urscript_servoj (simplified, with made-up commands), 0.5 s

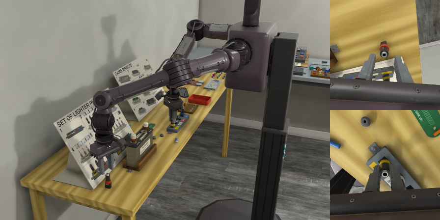R joints 94 0 -121 91 -59 3 -54, 404 42 860, 0 0 -100, 82 -57 0, 17. L joints 93 66 -123 52 -65 19 -119, 454 623 888, 0 0 -100, 32 95 0, 36. Torso joints 779. Base. Camera -217 1651 1661, 35 -85 -40, -92 -39 1
right: servoj([1.6351, -0.0052, -2.1051, 1.5801, -1.0342, 0.0568, -0.9465])
right: rq_move(216)
left: servoj([1.6153, 1.1540, -2.1436, 0.9047, -1.1403, 0.3339, -2.0749])
left: rq_move(172)
set_torso([0.779])
set_base([0.000, 0.000, 0.0000])

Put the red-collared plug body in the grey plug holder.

right: servoj([1.6349, -0.0036, -2.1055, 1.5826, -1.0332, 0.0553, -0.9460])
right: rq_move(227)
left: servoj([1.5151, 1.1216, -2.1333, 0.8629, -1.0613, 0.3637, -2.0412])
set_base([0.000, 0.000, 0.0001])
